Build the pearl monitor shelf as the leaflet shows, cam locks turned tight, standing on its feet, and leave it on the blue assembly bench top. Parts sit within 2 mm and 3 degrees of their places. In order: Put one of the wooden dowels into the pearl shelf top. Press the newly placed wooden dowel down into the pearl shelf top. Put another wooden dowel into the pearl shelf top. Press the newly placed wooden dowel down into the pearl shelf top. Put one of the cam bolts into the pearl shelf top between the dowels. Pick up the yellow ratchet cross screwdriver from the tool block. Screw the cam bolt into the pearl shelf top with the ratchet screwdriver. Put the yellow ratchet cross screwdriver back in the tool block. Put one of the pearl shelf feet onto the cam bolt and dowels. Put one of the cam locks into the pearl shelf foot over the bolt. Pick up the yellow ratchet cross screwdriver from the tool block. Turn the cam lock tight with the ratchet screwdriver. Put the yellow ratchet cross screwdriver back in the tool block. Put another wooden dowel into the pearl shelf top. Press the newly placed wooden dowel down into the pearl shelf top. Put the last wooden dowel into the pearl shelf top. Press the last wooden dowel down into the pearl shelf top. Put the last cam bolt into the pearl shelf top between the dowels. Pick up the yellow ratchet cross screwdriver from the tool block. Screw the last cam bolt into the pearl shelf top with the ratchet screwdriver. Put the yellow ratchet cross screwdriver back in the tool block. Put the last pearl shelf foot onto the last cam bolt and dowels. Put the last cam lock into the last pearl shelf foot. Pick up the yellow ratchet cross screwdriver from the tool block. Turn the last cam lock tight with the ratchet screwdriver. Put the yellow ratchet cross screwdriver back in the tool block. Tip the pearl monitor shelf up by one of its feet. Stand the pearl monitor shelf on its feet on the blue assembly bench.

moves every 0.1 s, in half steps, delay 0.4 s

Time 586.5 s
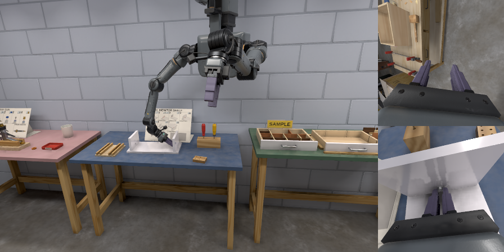C518 R463675662576564491488500401013e436554674 L514536421480586454525550583050e568518520

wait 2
R494500502
R484500503
R482500501500500500481
hold
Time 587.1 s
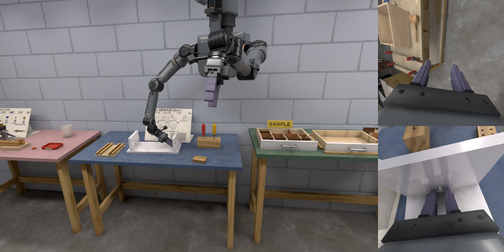C518 R463675662576564491488500401023e436554674 L514536421480586454525550583050e568518520

hold
hold
R504500501
R510500499
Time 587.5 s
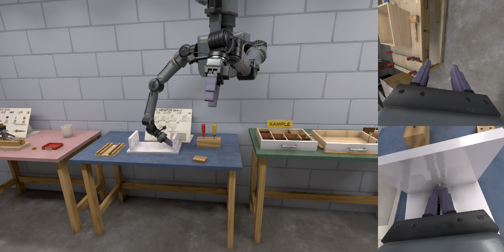C518 R461675663576564491488500401005e436555673 L514536421480586454525550583050e568518520

R514500498
R514500498
R513500500
hold
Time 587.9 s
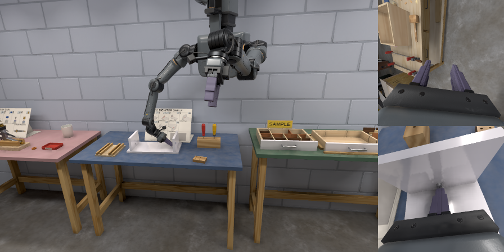C518 R461675663576564491488500401000e436555673 L514536421480586454525550583050e568518520

hold
hold
R490492501 L498514515500502500500
R473482502 L493528533500506500500
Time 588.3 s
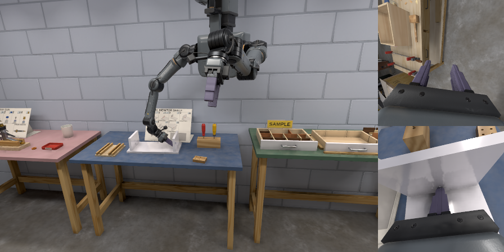C518 R463675663576565491488501401000e436554675 L514536421479586454525550583050e568518520

R462476505 L487548554499512498500
R466478504 L483560570499514498500
R482488503 L482574580499516498500
L483576584499516498500
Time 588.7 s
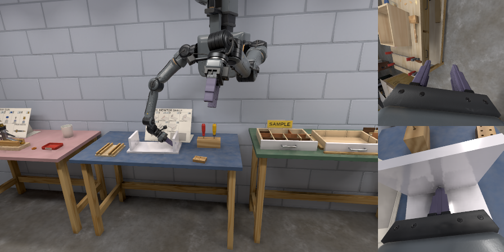C518 R462674662576564491488500401000e436554675 L514538424479586454526550583050e568521521

L482576587499516496500
L480576587496516495500
L480578587496516495500
L480578587498516494500
